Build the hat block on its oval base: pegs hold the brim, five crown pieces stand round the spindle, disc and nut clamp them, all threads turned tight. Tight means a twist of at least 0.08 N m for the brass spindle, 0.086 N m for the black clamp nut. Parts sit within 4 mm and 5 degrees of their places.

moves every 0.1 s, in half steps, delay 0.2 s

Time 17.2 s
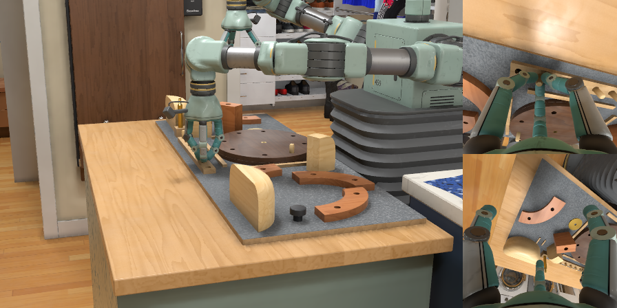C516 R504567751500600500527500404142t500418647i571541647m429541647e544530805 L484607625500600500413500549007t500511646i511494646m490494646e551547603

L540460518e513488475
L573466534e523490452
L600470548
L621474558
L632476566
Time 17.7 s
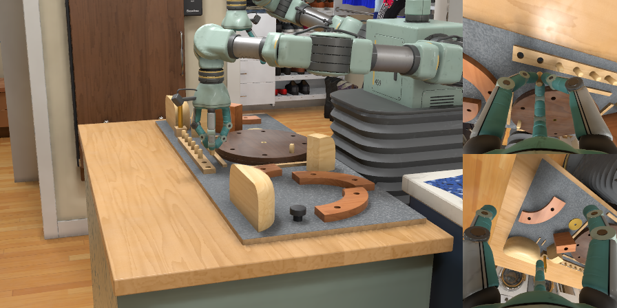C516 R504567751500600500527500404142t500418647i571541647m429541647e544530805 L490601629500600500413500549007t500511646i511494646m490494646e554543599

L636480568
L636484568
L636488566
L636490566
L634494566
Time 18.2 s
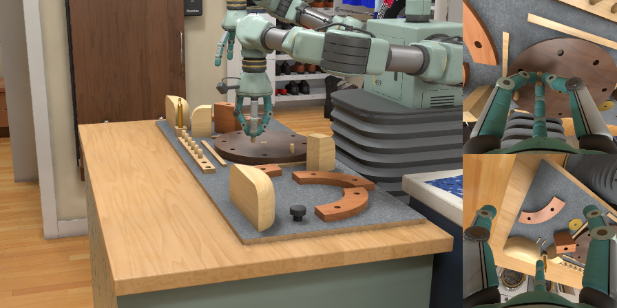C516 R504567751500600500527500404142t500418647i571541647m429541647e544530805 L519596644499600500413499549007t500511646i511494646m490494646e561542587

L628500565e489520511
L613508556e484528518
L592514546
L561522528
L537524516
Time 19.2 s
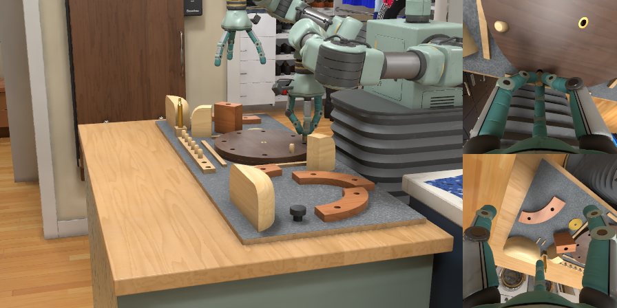C516 R504567751500600500527500404142t500418647i571541647m429541647e544530805 L547601659500600500413500549007t500511646i511494646m490494646e558548590

hold
hold
hold
L500498498
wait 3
L502498498
L502502498
L502504498
L502508498
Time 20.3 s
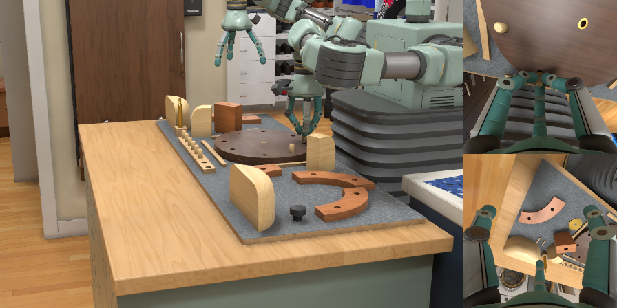C516 R504567751500600500527500404142t500418647i571541647m429541647e544530805 L547601659500600500413500549007t500511646i511494646m490494646e558548590

L504510498
L504512498
L504514498
L502514500
L502514498t500492496i491506495
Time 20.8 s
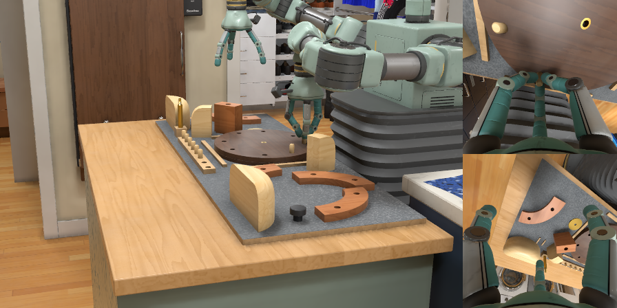C516 R504567751500600500527500404142t500418647i571541647m429541647e544530805 L547603659500600500413500549007t500511646i511494646m490494646e558550590

L502510498
hold
hold
hold
Lt500493496i491505495m509505495
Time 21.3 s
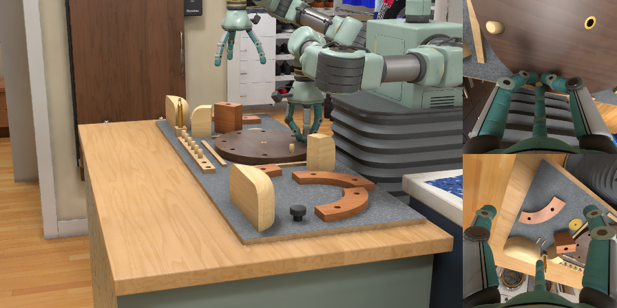C516 R504567751500600500527500404142t500418647i571541647m429541647e544530805 L547605659500600500413500549007t500511646i511494646m490494646e558551590

Lt500497498i496502498m504502498
Lt500501500i501500500m499500500
Lt500502500i502499500m499499500
Lt500503500i503499500m498499500
Lt500504500i503498500m497498500
L502498500t500506500i504497500m495497500
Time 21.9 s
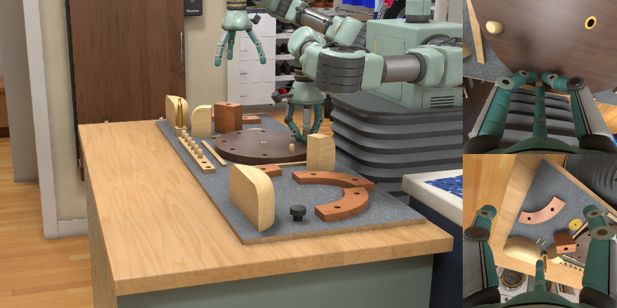C516 R504567751500600500527500404142t500418647i571541647m429541647e544530805 L547605659500600500413500549011t500513646i512493646m488493646e558551590

hold
hold
Lt500501501i501499501
Lt500501501
L502482498
L502462498
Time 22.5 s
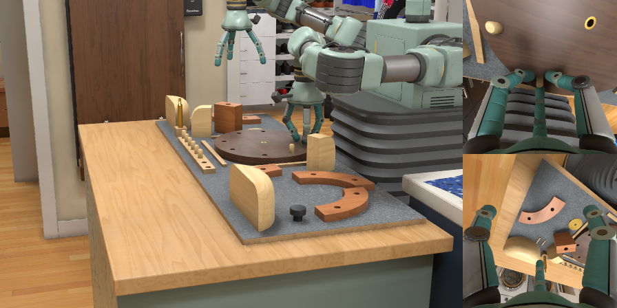C516 R504567751500600500527500404142t500418647i571541647m429541647e544530805 L547606659500600500413500549023t500519647i517490646m483490646e558551590

L489450493
L471454487
L436466475
L401476464
L370482455
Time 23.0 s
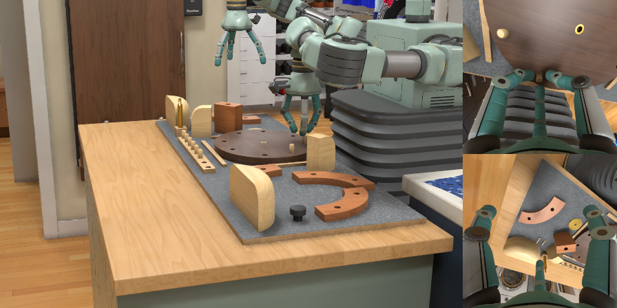C516 R504567751500600500527500404142t500418647i571541647m429541647e544530805 L544599658500600500413500549023t500520647i517490647m483490646e558547589

L353486447
L347490444
L345494444
L347498444
L347504444
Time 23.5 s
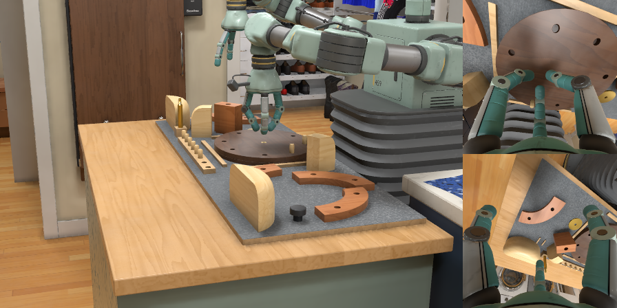C516 R504567751500600500527500404142t500418647i571541647m429541647e544530805 L514596647501600500413501549023t500520647i517490647m483490646e558540592

L359510447
L374514453
L405520464
L434522475
L465520486
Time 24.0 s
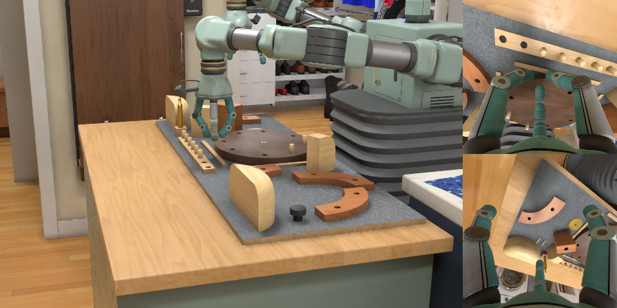C516 R504568751500600500527500404142t500418647i571541647m429541647e544530805 L487598637501600500413501549023t500520647i517490647m483490646e552540604

L485512492
hold
hold
hold
hold
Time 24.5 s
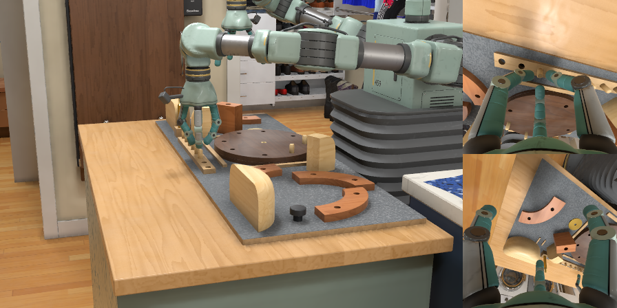C516 R504567751500600500527500404142t500418647i571541647m429541647e544530805 L480601635500600500413500549023t500520647i517490647m483490646e548543613

hold
hold
L506498501
hold
L506496501
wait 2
L506506499
L506516499
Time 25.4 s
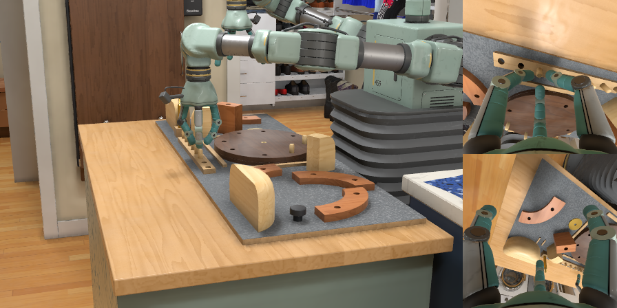C516 R504567751500600500527500404142t500418647i571541647m429541647e544530805 L481601635500600500413500549023t500520647i517490647m483490646e548543613

L506528499
L506532499
L506528499
L504520498
L504510498
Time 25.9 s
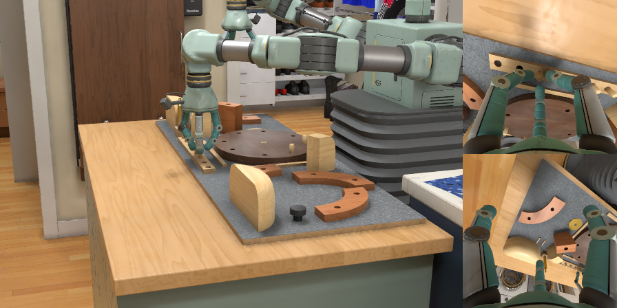C516 R504567751500600500527500404142t500418647i571541647m429541647e544530805 L481606635500600500413500549023t500520647i517490647m483490646e548546611

hold
hold
Lt500495500i496503500m503501501
Lt500494500i495503500m504502501
Lt500494500i495503500m504502500
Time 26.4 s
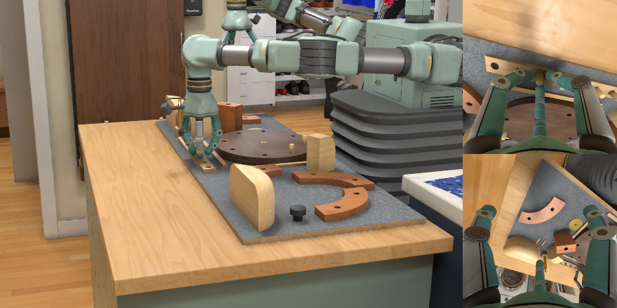C516 R504567751500600500527500404142t500418647i571541647m429541647e544530805 L481608635500600500413500549022t500519647i516491647m483490646e548547611

Lt500494500i495503500m505503500
Lt500494500i495503500m505503500
Lt500494500i495503500m505503500
Lt500497498i496502497m504502497
Lt500494496i491505494m508505495
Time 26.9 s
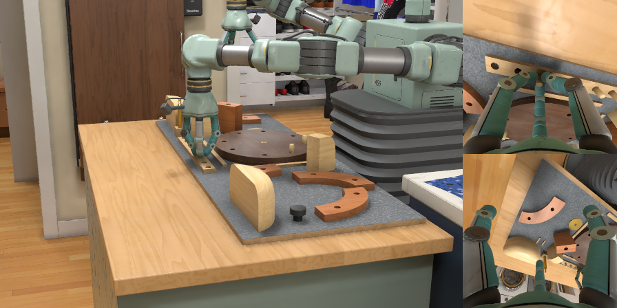C516 R504567751500600500527500404142t500418647i571541647m429541647e544530805 L481607635500600500413500549009t500511648i511494648m488493648e548547611

Lt500491494i488507492m512507492
hold
L504496498
L504480498
L506464499
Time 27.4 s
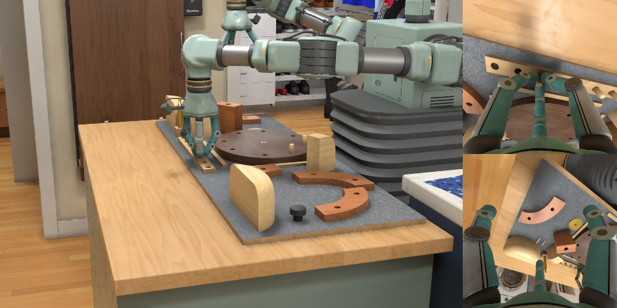C516 R504567751500600500527500404142t500418647i571541647m429541647e544530805 L481608635500600500413500549007t500510646i510494647m489494647e548547611

L518454498
L536456498e511482469
L567460495
L593464493
L618468490
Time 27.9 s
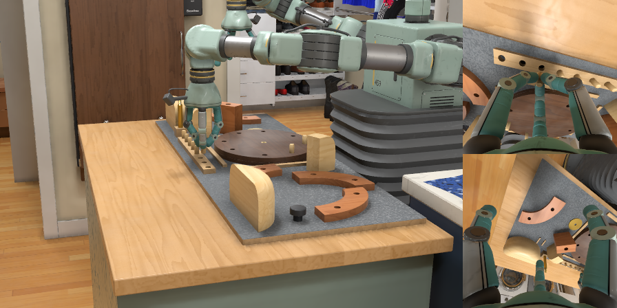C516 R504567751500600500527500404142t500418647i571541647m429541647e544530805 L485601635500600500413500549007t500510646i510494647m489494647e550543606

L630474489
L632482489
L626492491
L605502493
L583512494
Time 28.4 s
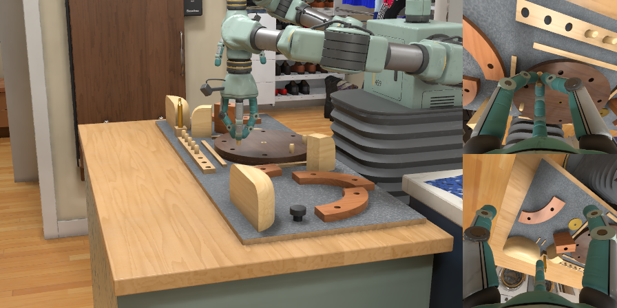C516 R504567751500600500527500404142t500418647i571541647m429541647e544530805 L510596633499600500413499549007t500510646i510494647m489494647e562540585

L553522495
L530526497
L514522499
hold
hold
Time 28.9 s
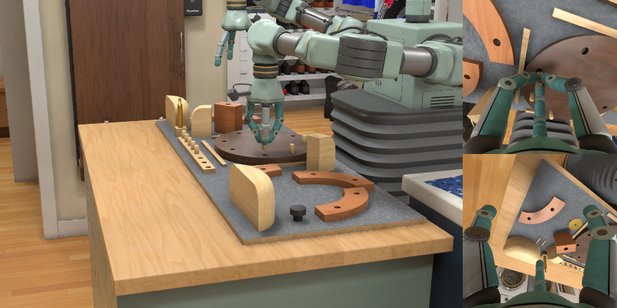C516 R504567751500600500527500404142t500418647i571541647m429541647e544530805 L521600633500600500413500549007t500510646i510494647m489494647e567543579

L502498498
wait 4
L500498498
hold
hold
hold
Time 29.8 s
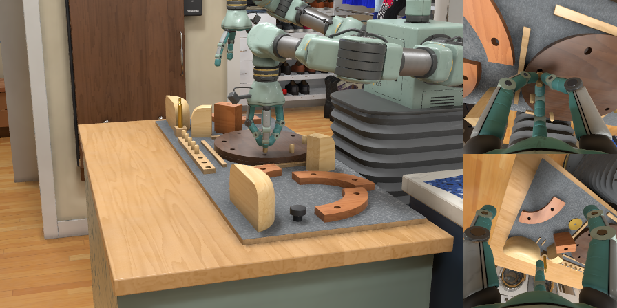C516 R504567751500600500527500404142t500418647i571541647m429541647e544530805 L520601633500600500413500549007t500510646i510494647m489494647e567544579

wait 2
L502502498
L502506498
L502510498
L504512498
L504514500
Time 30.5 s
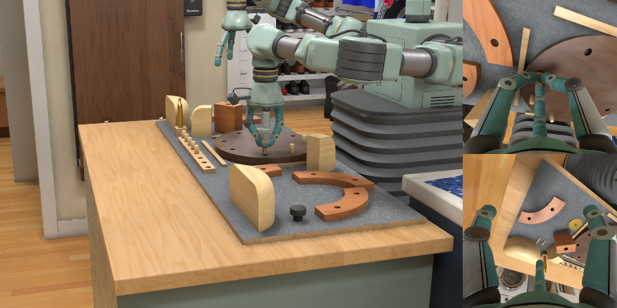C516 R504567751500600500527500404142t500418647i571541647m429541647e544530805 L520602632500600500413500549007t500510646i510494647m489494647e566544579

L504514500
L502514498
L502510498
L502506498
hold
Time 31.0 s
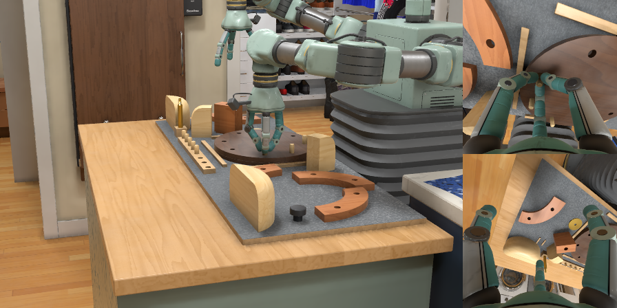C516 R504567751500600500527500404142t500418647i571541647m429541647e544530805 L520605633500600500413500549007t500510646i510494647m489494647e566546579

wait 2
Lt500495498i492504496m508504496
Lt500499499i498501499m502501499
Lt500501500i501499500m499500500
Lt500502500i502499500m498499500
Lt500503500i503498500m497498500
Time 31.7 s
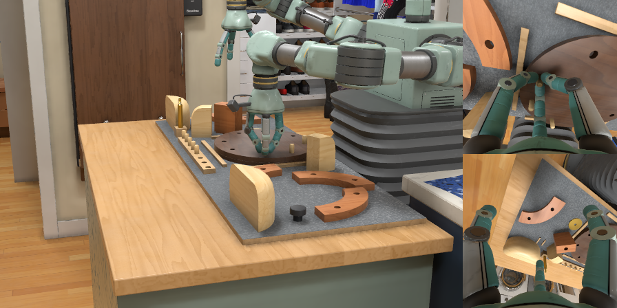C516 R504567751500600500527500404142t500418647i571541647m429541647e544530805 L520605633500600500413500549009t500511647i510494647m488493647e566547579

Lt500506500i505497500m496497500
Lt500507500i505497500m495497500
Lm497498500
hold
hold
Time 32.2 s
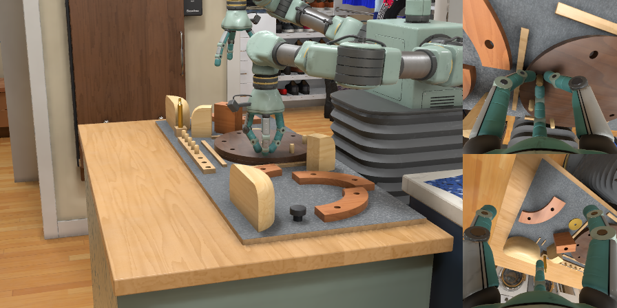C516 R504567751500600500527500404142t500418647i571541647m429541647e544530805 L520605633500600500413500549022t500519647i516491647m483490647e566547579

L502492498
L502472498
L498454500e497482506
L481450506
L456458514
L417470526
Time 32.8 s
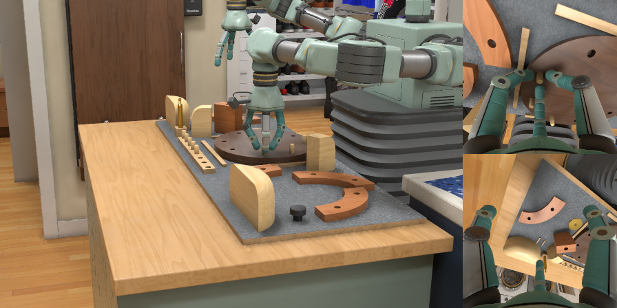C516 R504567751500600500527500404142t500418647i571541647m429541647e544530805 L520601633500600500413500549024t500520647i517490647m483490647e566544580

L384478534
L363486540500500500500
L361492540
L374502535
L390510531
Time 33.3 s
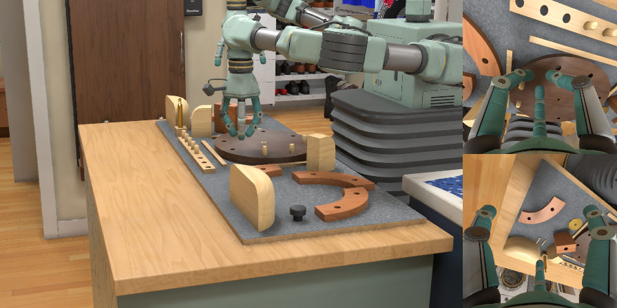C516 R504567751500600500527500404142t500418647i571541647m429541647e544530805 L503596637501600500413500549024t500520647i517490647m483490647e557540593

L413518523
L438526518
L463524510
L483516504
hold
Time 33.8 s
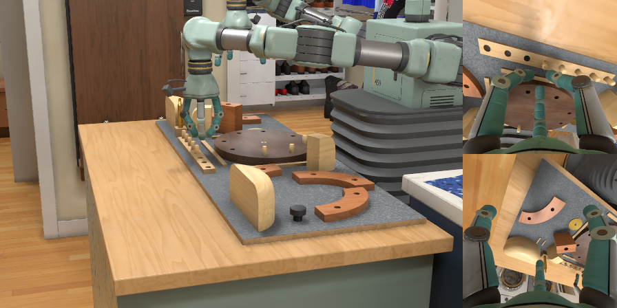C516 R504567751500600500527500404142t500418647i571541647m429541647e544530805 L480599644501600500413501549024t500520647i517490647m483490647e546543621

hold
hold
hold
hold
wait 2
L506498499
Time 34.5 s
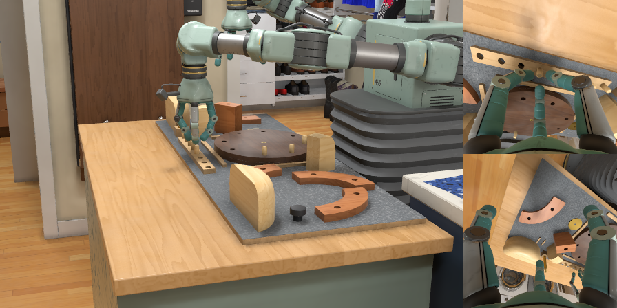C516 R504567751500600500527500404142t500418647i571541647m429541647e544530805 L478601645500600500413500549024t500520647i517490647m483490647e546544623

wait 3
L506506499
L508516499
L508526499
L506530499
L504526498
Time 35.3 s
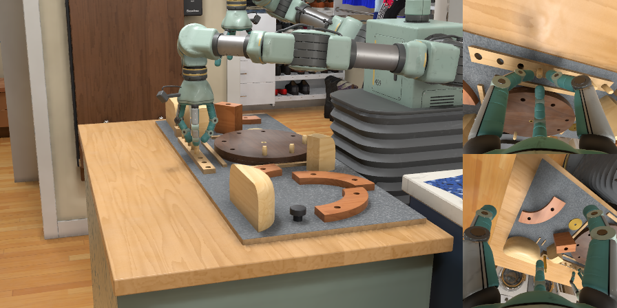C516 R504567751500600500527500404142t500418647i571541647m429541647e544530805 L478603645500600500413500549024t500520647i517490647m483490647e546545622

L504520498
L504512498
hold
hold
Lt500495500i496502500m504502500
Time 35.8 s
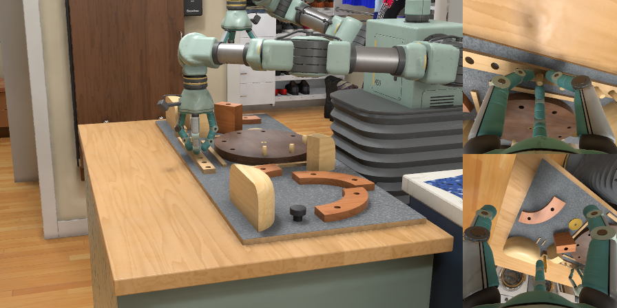C516 R504567751500600500527500404142t500418647i571541647m429541647e544530805 L478608645500600500413500549024t500520647i517490647m483490647e546548621

Li495503500m505503500
Lt500495500i495503500
Lt500495500i495503500m505503500
Lt500495500i495503500m505503500
Lt500495500i495503500m505503500
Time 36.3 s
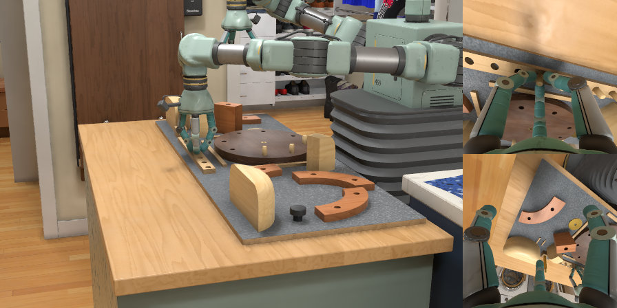C516 R504567751500600500527500404142t500418647i571541647m429541647e544530805 L478608644500600500413500549012t500514647i512493647m488493647e546548621

Lt500498499i496502498m503502498
Lt500495497i492505495m507504495
Lt500491495i488507492m511507492
Lt500491495m512507493
L506494499m511506494
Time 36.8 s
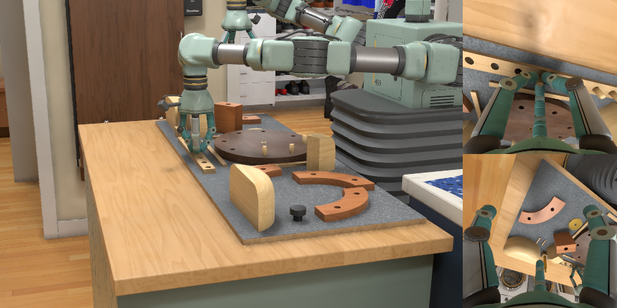C516 R504567751500600500527500404142t500418647i571541647m429541647e544530805 L478608644500600500413500549007t500512647i509495647m489494647e546548621

L506480499
L508462499
L520450500
L540446500
L570452501
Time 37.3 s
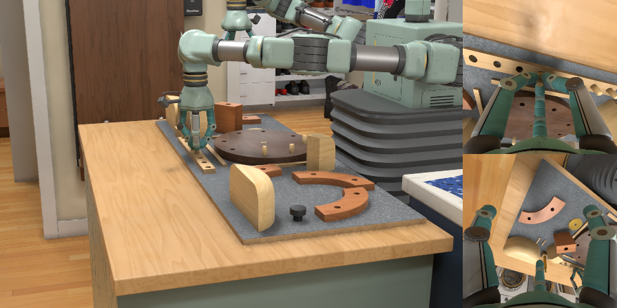C516 R504567751500600500527500404142t500418647i571541647m429541647e544530805 L479604645500600500413500549007t500512646i509495647m489494646e546545621

L595458500
L602472500e534490407
L599490500
L574510502
L548526501
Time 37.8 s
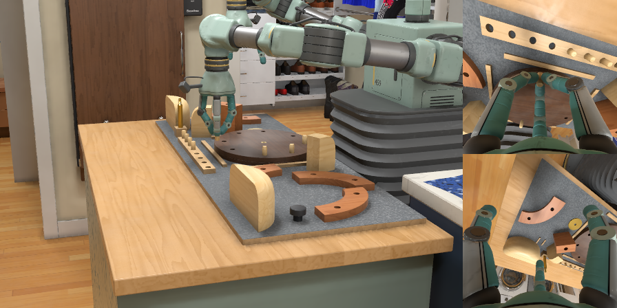C516 R504567751500600500527500404142t500418647i571541647m429541647e544530805 L495596645499600500413499549007t500512646i509495647m489494646e552540603

L524526500
L510518501
hold
L504500498
hold
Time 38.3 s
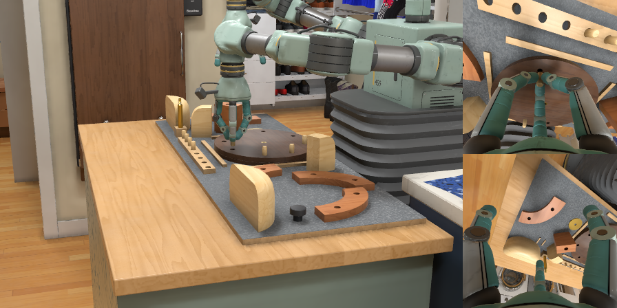C516 R504568751500600500527500404142t500418647i571541647m429541647e544530805 L501601646500600500413500549007t500512646i509495647m489494646e554543598

hold
L502498498
L502502496
L500506496
L502512496
L502512496
L502514498
